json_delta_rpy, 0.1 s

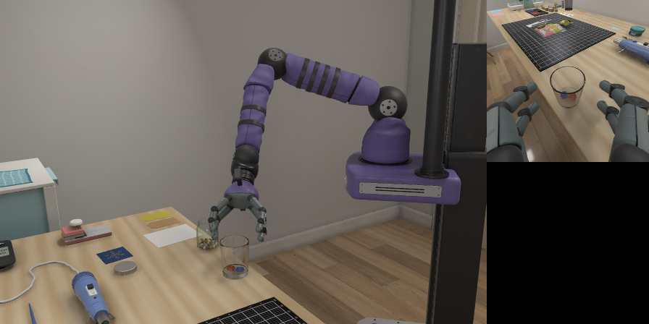R 419 460 841, -11 84 -53, 99 13 0, 96, tips 18 -55 147, 18 57 147, -18 57 147, -18 -57 147. Camera 124 1480 1297, 25 -93 -25, -97 -25 -3

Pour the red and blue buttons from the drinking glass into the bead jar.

{"arm": {"position": {"x": -1.5, "y": 8.8, "z": -8.6}, "rotation": {"roll": -0.2, "pitch": -0.3, "yaw": 0.1}, "grip": 0.73}}
